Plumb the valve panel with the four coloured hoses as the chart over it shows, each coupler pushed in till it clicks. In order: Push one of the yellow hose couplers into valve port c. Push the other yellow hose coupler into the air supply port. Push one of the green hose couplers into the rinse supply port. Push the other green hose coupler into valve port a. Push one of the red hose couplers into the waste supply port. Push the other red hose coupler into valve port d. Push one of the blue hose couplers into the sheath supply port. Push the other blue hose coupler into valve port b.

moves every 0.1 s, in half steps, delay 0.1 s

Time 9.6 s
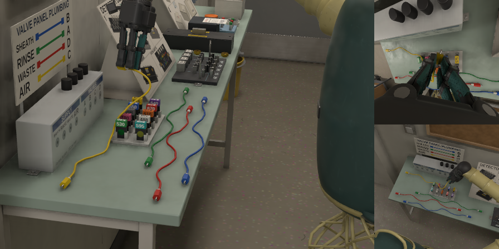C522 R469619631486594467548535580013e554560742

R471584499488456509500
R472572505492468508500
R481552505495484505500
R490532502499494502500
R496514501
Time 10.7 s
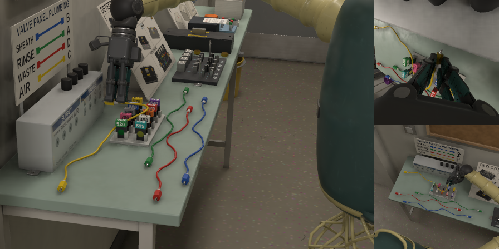C522 R461640630493589456515545588013e548577743

R489498499
R489498499
R488498501
R488500501
R488500501
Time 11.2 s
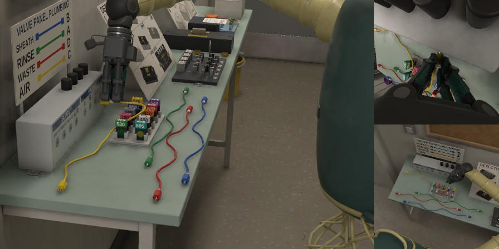C522 R458639630493589456515545588013e546577742

R490500500
R488500501
R486500501
R484500502
R482500502
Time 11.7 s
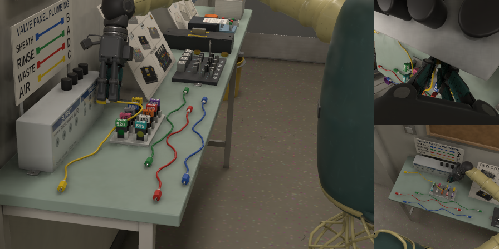C522 R456639631494589456515545588013e545577741

R480500503
R482500502
R484500502
R484500502499502504500
hold
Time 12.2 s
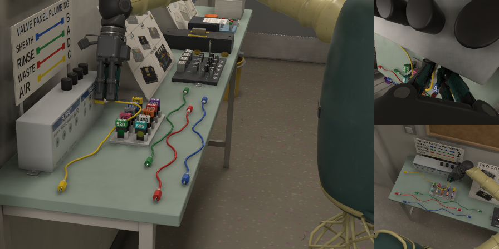C522 R455639631495589456515545588013e544577740

hold
R492500500
R498500499
R502500500
R504498499
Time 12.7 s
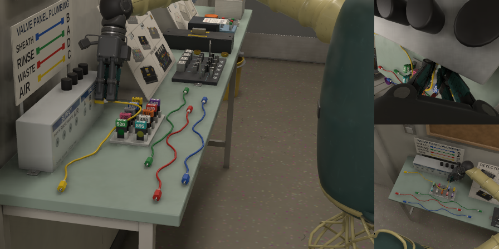C522 R455639631493589455515545588013e544577741

hold
hold
R501498498500500500511
R500498498
hold
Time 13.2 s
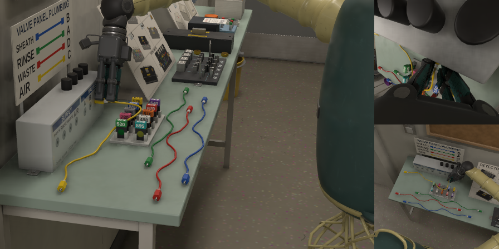C522 R455639631492589455515545588023e545577741

hold
hold
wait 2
R505486505
R515470511500498502500
R537452509500494518500e545490532
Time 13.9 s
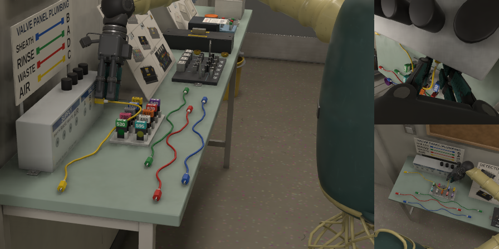C522 R456637631492589455515545588024e545577741

R556446494502488534503e560488541
R547464457504484549500
R521488419508480556506
R502506399512478557500
R494512401514478556500e451488459
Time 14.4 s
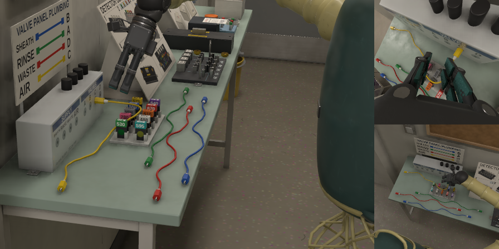C522 R465629621464583457485541590033e553573746

R490510403520476555500e438494449
R488512402525476551500e427492438
R484510395532476548500e413482415
R484508393539476540500e408468395
R484504395547474530500e411448376
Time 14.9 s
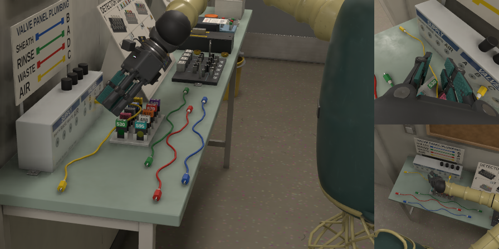C522 R462632594438569463453504588033e536569731

R484502397552474518500e421426359
R484498397553474505500e436410345
R485496399552474495500e452408339
R482498402552476487500e459424335
R480504402552476479500e463450334
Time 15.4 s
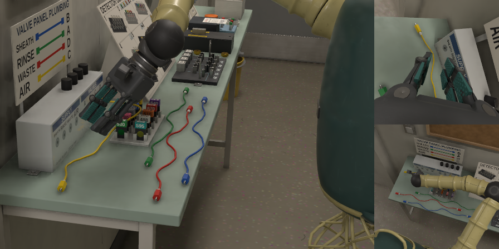C522 R457632567439577482433463565033e516549693

R476520403551474473500e462482338
R475538407547474472500e462514347
R475550426537478474500
R476554446527482477500
R482544468517490485500
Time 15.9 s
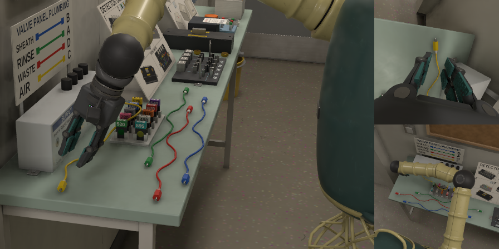C522 R450641544462592507413462531033e506547651

R489530480507496496500
R496514491
hold
hold
hold
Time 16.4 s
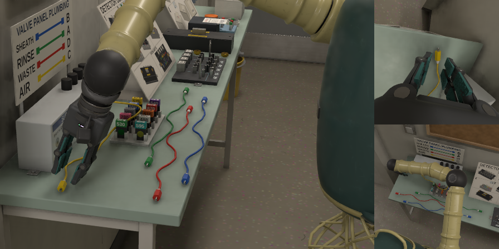C522 R448647540466593510410464526033e503553642

R500500500
Re506484492
Re514464482
Re520452472
Re523450469
Re523454469
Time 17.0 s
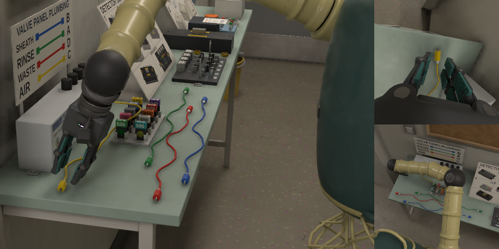C522 R448647540465593510411464526033e505546638

R500498500e523456469
R501502498500496498500e509484487
R503510497500490498500e472554538
R497514505500490500500e446616580
R486516512e456602565
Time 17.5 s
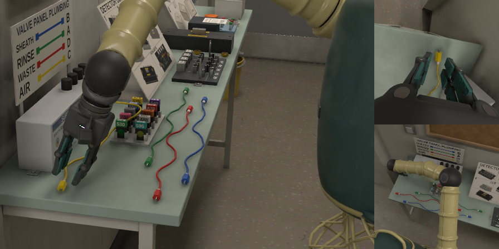C522 R449648539466593509409464523033e507543636

R487518507498498500495e483544523
R494516500e495516503
R496516501500500502492e493522504
R495514503e496512499
Re504488491
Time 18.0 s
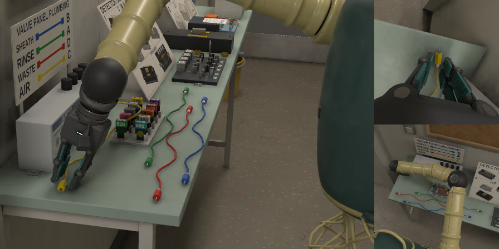C522 R446652541465593508409464521025e501558644

R498506500
R498506500
R498506500500500500476
hold
hold
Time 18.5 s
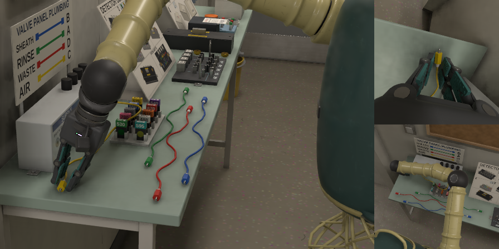C522 R446653541465593507409464521014e501557644

hold
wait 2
R501486506
R503472514495502503500
R508458523481510513500
R514454532466518521500
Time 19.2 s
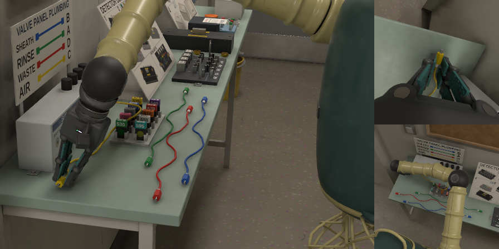C522 R446650542464593507410463522013e502555646

R518456539454524524500
R519466543448526523500
R519474545446526522500
R518480549444524516500e519540625
R519488551444524508500e516572632
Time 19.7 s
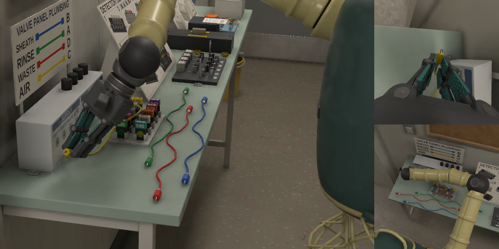C522 R451640552443580481427462556013e508550673

R519494553442526500500e520592629
R522500554444528489500e527596623
R522500556447526478500e536584613
R520500557455526468500e540560595
R518498557463524458500e542538576
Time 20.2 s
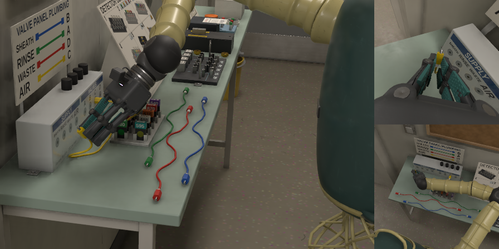C522 R457638567439567458444501583013e515571706

R517496553472522447500e540510560
R517494551480522443500e533498543
R511494551487522441500e527490533
R504496550491520438500e518498522
R496500550497518439500e507508511
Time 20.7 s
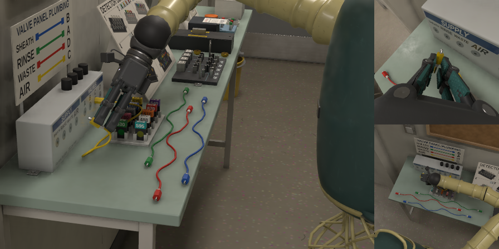C522 R461636582461578451475542587013e525575721

R487504549500516440500
R476508537501514448500
R469514524504512460500
R470516512504508476500
R477512506501504489500
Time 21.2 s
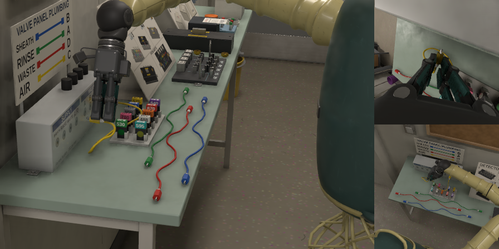C522 R457638593495588453511547588013e524578721

R488506503
hold
hold
hold
R500500500
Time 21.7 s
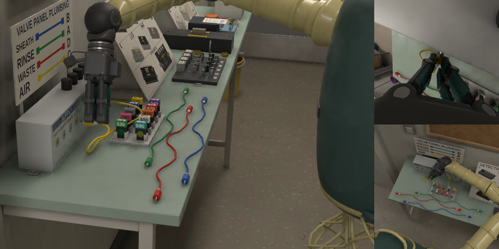C522 R454640594499589454515546588013e523580720

hold
R498500499
R493498498
R491496498
R490498500
R490500500
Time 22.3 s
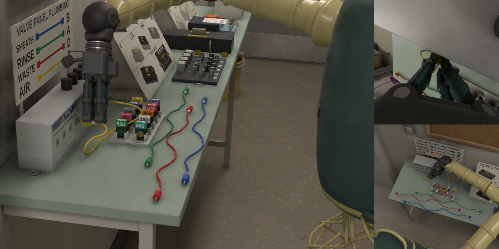C522 R452639594499589454515546588013e522580719

R490500500
R488500501
R486498503
R484498504
R483500504
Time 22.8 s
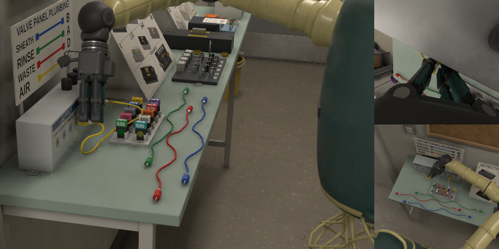C522 R450639594500589454515546588013e521580718

R483500504
R482500502
hold
R488498503
hold
hold
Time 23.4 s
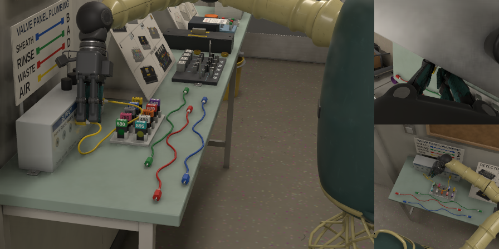C522 R449639594499589454515546588013e521581717

hold
R494498501
R499498502
R500498502
R502498501
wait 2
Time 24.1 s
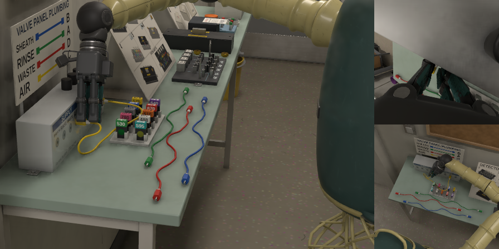C522 R449639594499589454515546588013e521580718

R500500500
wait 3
R502498500500500500511
R502498501
R502498501502500500500
hold
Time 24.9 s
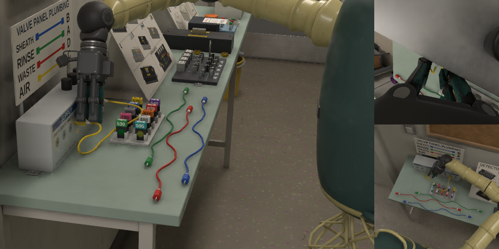C522 R449639594499589454515546588024e521580718

hold
hold
hold
R503486505
R509474510499498502500
R522462515498494517500
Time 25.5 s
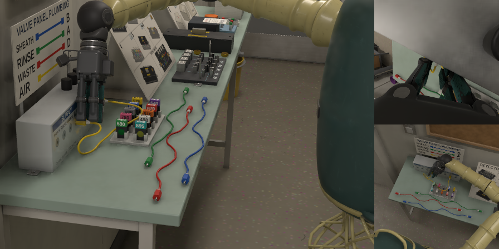C522 R450638595499589454515545588024e522579718

R534460514500488533500
R543468506501484545500
R547482497502480551503
R547492488505480552500
R545500483507480554504
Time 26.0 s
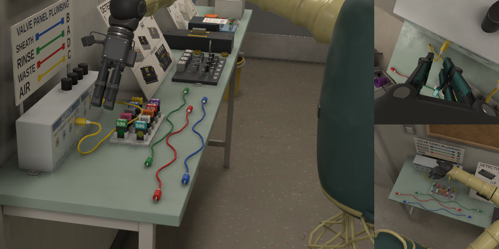C522 R459630597476585453489545588027e532574728

R542504477513478552500e514494513
R541506475516478549500
R539508476522478546500
R539506474528476545500
R538506472534474539500e477474467
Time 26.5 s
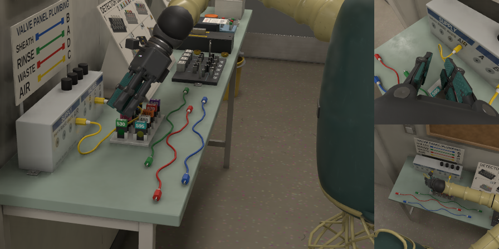C522 R470631592448573456455520587031e535571731

R538504472541474531503e472460453
R538504472545474522500e470438437
R538502470549474513500e470420423
R538506470550474504500e472412412
R534510471552474495500e474412405
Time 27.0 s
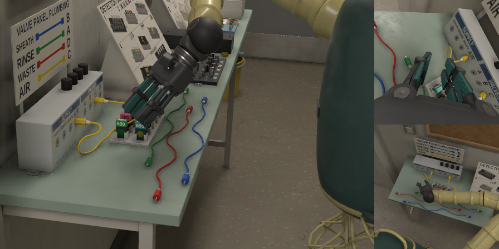C522 R481633584438572469434475571034e528557717

R530516472550474487500e477420401
R526522473549472482500e479434400
R522526474546474478500e476452403
R519532477544476477500e473470408
R514536480536478479500
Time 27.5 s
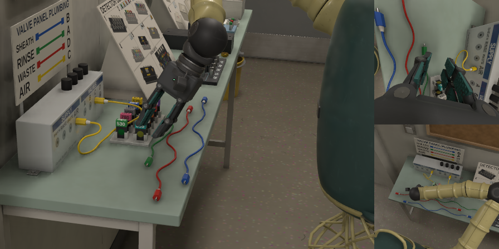C522 R489638577452588492416458535034e521538692

R508534484528482481500
R506528490516490488500
R504524493
R503514497
hold
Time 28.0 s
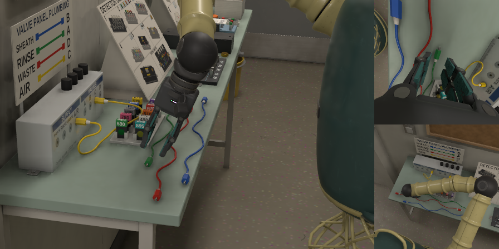C522 R491646573465593505408465515034e516538677

hold
hold
hold
R496508501502502501497
R492516502
R492522500502502500496
